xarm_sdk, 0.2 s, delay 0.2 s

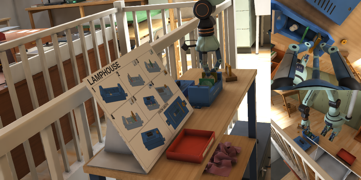R 469 40 87, -1 1 -100, 4 -100 -1, 6, tips 0 -15 146, 3 6 146, -9 6 144. Base. Camera 12 1350 521, 50 -80 -33, -87 -48 -13
arm.set_servo_cartesian([468.6, 39.8, 87.1, -179.6, 0.6, 2.1])
arm.set_gripper_position(33)
arm.move_thumb(0.0, -14.9, 146.1)
arm.move_index(3.4, 5.9, 145.6)
arm.move_middle(-8.7, 6.0, 144.2)
base.move(0.0, 0.0, 0.0)

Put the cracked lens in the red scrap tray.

arm.set_servo_cartesian([468.2, 43.4, 134.1, -179.6, 0.7, 2.1])
arm.set_gripper_position(0)
arm.move_thumb(0.0, -1.7, 139.9)
arm.move_index(-7.9, -5.9, 136.5)
arm.move_middle(-0.5, -1.5, 139.0)
